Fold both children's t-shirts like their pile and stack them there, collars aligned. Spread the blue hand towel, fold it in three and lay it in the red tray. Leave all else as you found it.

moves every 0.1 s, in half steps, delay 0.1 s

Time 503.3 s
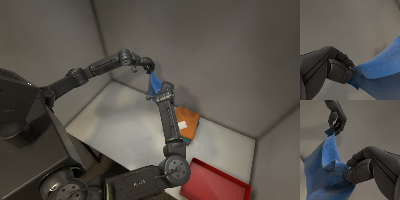C552 R518669395507593536517463591002t517535603i519550606m503549605r489543602l477544592e518645282 L498669440528595513414531460000t514463602i518450606m504452605r490456602l477455592e397656409

hold
hold
hold
hold
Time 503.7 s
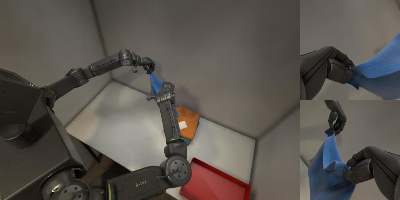C552 R518670395507593537517463591002t517535603i519550606m503549605r489543602l477544592e517645283 L499669440527595513414531459000t514463602i518450606m504452605r490456602l477455592e395656410

hold
R498498497
hold
hold
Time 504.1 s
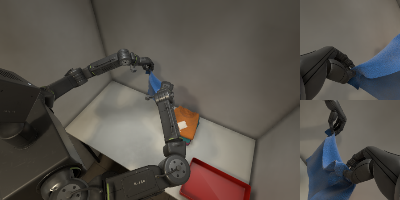C552 R517669396507593537517463591002t517535603i519550606m503549605r489543602l477544592e517645283 L497669441528595513414531459000t514463602i518450606m504452605r490456602l477455592e394656410

hold
hold
L498498497
hold
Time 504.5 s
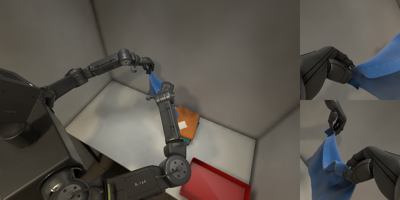C552 R517669396507593537517463591002t517535603i519550606m503549605r489543602l477544592e517645283 L498669440528595513414531459000t514463602i518450606m504452605r490456602l477455592e395656410

hold
hold
hold
R491498489500496500500 L502498492500504500500
